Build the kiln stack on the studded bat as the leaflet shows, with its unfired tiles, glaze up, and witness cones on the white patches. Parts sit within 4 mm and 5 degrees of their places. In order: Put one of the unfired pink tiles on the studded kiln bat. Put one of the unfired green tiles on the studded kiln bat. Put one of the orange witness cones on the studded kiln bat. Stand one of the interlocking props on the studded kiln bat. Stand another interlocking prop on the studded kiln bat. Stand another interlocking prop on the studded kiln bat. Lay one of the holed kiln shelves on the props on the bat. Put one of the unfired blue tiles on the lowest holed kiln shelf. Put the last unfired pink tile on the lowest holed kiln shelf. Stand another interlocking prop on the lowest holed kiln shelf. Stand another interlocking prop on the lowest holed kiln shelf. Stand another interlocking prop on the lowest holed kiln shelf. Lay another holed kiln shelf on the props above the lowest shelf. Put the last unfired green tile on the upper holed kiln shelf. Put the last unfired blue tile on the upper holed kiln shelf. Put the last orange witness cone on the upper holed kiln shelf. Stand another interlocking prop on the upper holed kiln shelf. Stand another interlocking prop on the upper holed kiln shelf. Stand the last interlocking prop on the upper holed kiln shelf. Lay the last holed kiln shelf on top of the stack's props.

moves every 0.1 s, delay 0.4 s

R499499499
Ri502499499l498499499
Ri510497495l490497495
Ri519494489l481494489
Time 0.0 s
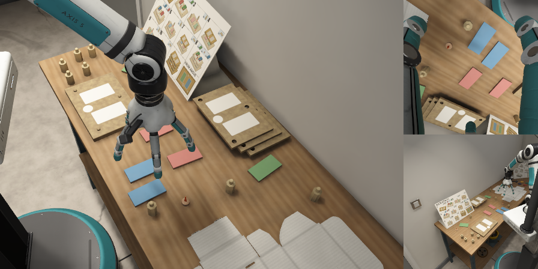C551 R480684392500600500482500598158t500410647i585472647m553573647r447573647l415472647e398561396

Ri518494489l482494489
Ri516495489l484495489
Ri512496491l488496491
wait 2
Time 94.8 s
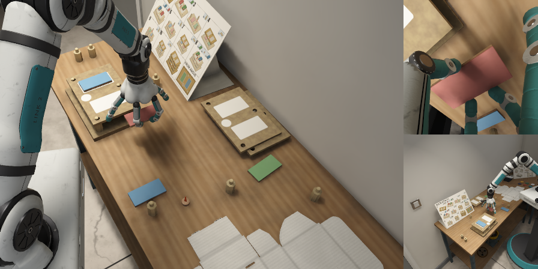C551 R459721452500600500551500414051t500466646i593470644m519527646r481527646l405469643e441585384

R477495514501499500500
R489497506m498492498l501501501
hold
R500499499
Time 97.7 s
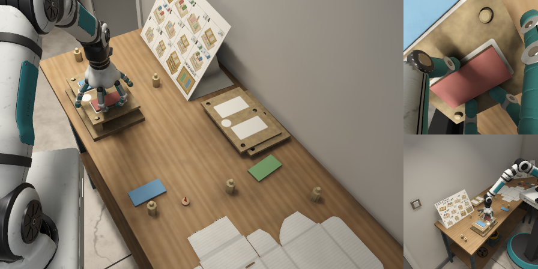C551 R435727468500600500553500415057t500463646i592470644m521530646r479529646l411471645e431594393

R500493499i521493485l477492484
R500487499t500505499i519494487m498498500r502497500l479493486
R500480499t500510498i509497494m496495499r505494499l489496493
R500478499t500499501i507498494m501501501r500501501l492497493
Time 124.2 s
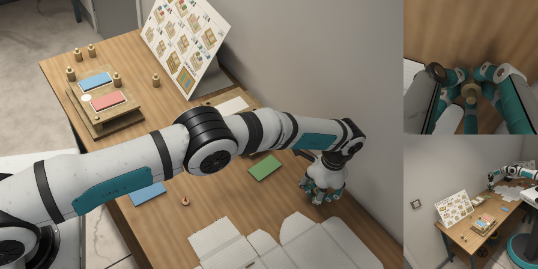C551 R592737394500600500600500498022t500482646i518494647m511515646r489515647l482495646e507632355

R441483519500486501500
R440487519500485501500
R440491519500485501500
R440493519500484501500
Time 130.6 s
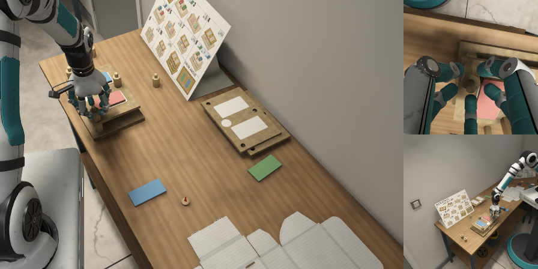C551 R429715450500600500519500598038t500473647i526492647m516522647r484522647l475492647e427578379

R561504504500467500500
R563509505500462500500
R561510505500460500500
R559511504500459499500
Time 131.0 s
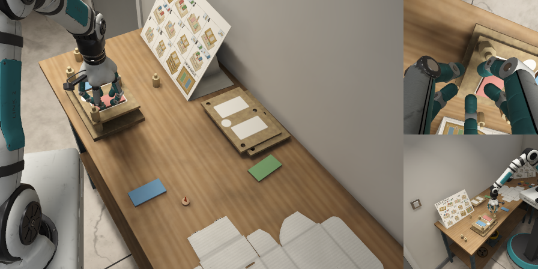C551 R444708452500600500493500600038t500473647i526492647m516522647r484522647l475492647e434576377

R557512504500459499500
R557513504501458499500
R559513504501457499500
R560512504500456499500
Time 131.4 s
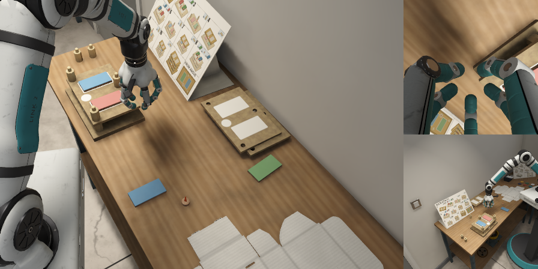C551 R470713454499600500440500580038t500473647i526492647m516522647r484522647l475492647e447583381

R561512504500456499500
R561513504501458500500
R561513504501460500500
R560513505501464499500
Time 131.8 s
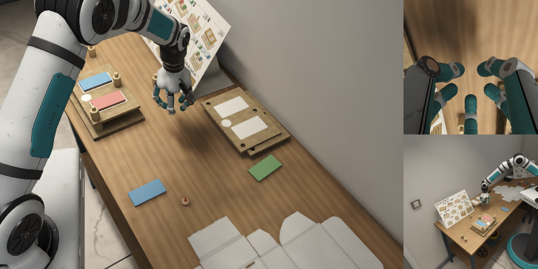C551 R495719457500600500404500530038t500473647i526492647m516522647r484522647l475492647e459593384

R557512505501469499500
R546509503500477499500
R532506501500485499500
R516502500501492499500
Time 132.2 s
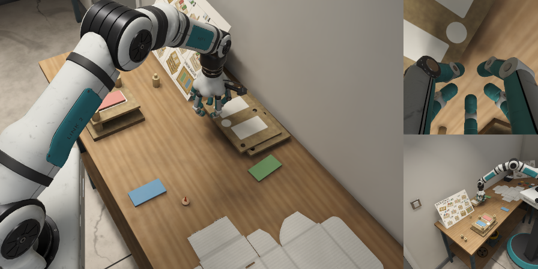C551 R522725459499600500404499472038t500473647i526492647m516522647r484522647l475492647e473609386

hold
hold
R499499499
hold
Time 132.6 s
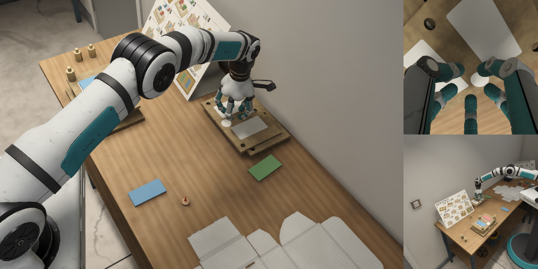C551 R537728460499600500414499449038t500473647i526492647m516522647r484522647l475492647e480623387

hold
Rt500494502i509497503m504505502r496505502l491497503
Rt500475506i529490506m514520506r486520506l471491506
Rt500456505i566478496m525535504r474535504l434479496
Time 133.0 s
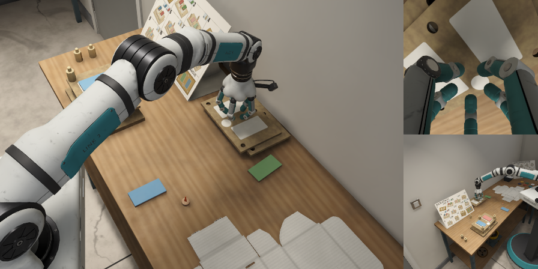C551 R537728460500600500414500449038t500473647i526492647m516522647r484522647l475492647e480623387

Rt500447498i569478486m529541499r471540499l431478486
Ri556482478m525534494r476534494l443481478
Rt500478494
Rt500491497i515495488l486495489
Rl494498495
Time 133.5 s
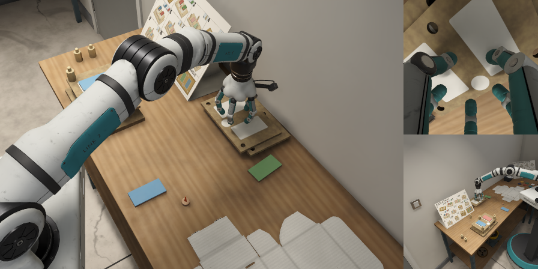C551 R537728460500600500414500449099t500440653i569477652m533546653r467546653l432478652e480623387

Rt500500499
Rt500504500m499499500r500499500
R499501499t500507500m497496500r502496500
R499504500t500506500m497496500
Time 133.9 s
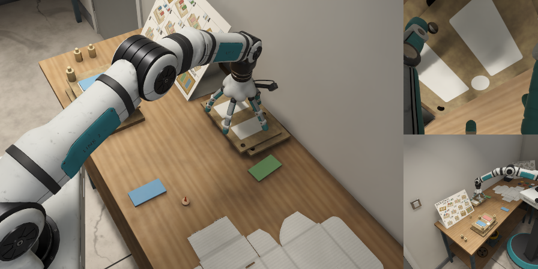C551 R537728460500600500414500449158t500409647i610464631m552572647r448572647l390464631e480623387

R499506500t500505500m497496500r502496500
R499507499t500501501m499499501r501499501
R499506499500499499500t500512503i498501502m493490503r507490503l502501502
R499505499t500500499i500500501m499499500r501499500l500500499
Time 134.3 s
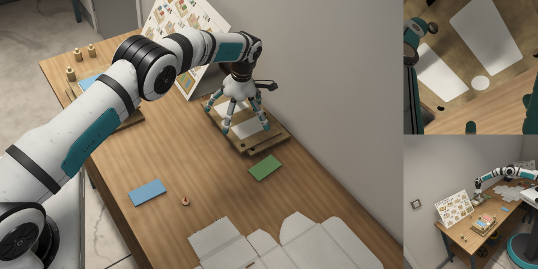C551 R537729461500600500414500449156t500414647i613463629m551570647r449570647l387463629e480624387

R499505499t500505501i499500501m496495501r503496501l501500500
R499506499t500516501i496501504m491487501r509488501l503501503
R499507499t500498500i501500500m502502499r498503499l498500499
R499506499t500492498m504506498r497505498
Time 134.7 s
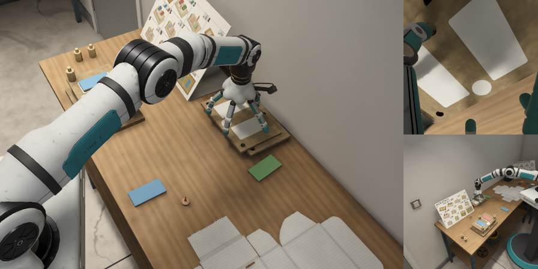C551 R537732461500600500414500448141t500422648i612464629m546564648r453564649l388464630e480626387

R499504499
R499503499t500494498
R499504499r499501499
R499505499500500501500t500499500
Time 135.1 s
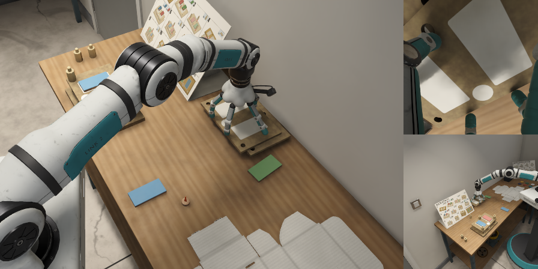C551 R537735461500600500414500448132t500427649i612464630m543559649r456561649l388464630e480629388

R500503499t500501500
R500501499500500500500
hold
hold
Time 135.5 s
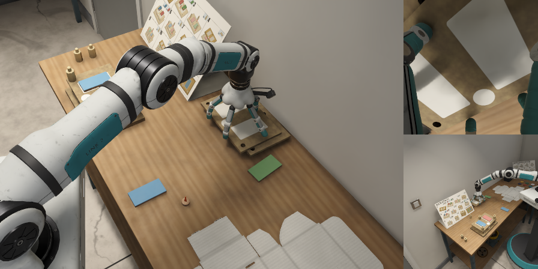C551 R537738461500600500414500448147t500417646i612464630m548566647r452566647l387464629e480631388

Rt500499500
Rt500500501m498498500r502497500
Rm496495500r504494500
Rm495492500r503495500
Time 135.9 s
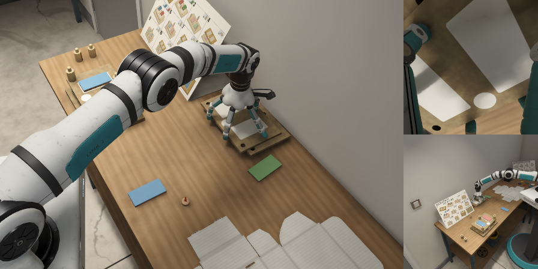C551 R537738461500600500414500448147t500419646i612464631m548566647r452566647l387464629e480632388

Rt500506501m498497501r502496501
Rt500523502i499500501m492487503r509486503l503500502
R499499498t500537500i496501504m485477502r517476502l506501505
R498498498t500541499i493502506m481471501r520470501l506502505
R498497498t500541498i493502506m482469500r519469500l506502505
R498495498t500542497i494502505r516468499l506502505
